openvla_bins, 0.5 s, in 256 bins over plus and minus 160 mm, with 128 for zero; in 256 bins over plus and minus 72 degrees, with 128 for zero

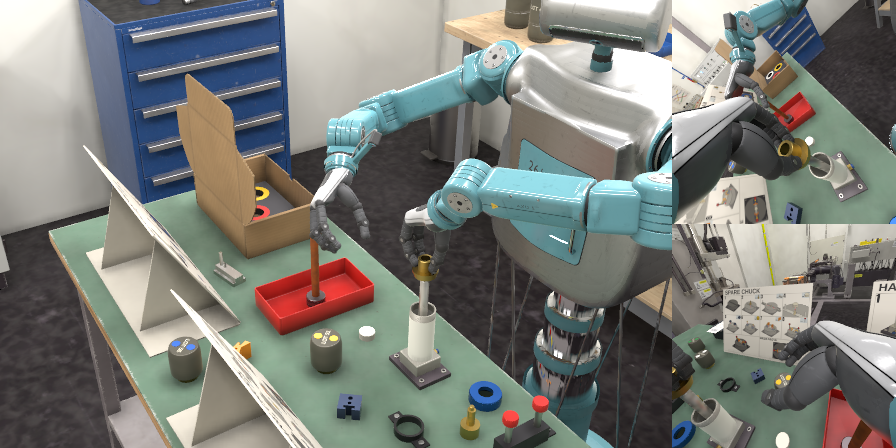R 24 26 1508, 44 88 -19, -83 31 -47, 50, tips 15 14 124, 21 79 125, 4 79 125. L 154 64 1417, 1 85 53, 59 42 -69, 18, tips 16 -28 124, 21 -62 125, 5 -61 125. Base. Camera 1049, -1 -85 -53

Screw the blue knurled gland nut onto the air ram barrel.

128 128 128 128 128 128 133 128 128 128 128 128 128 128 128 128 128 153 143 128 128 128 9 128 128 128 128 128 128 128 128 128 128 128 128
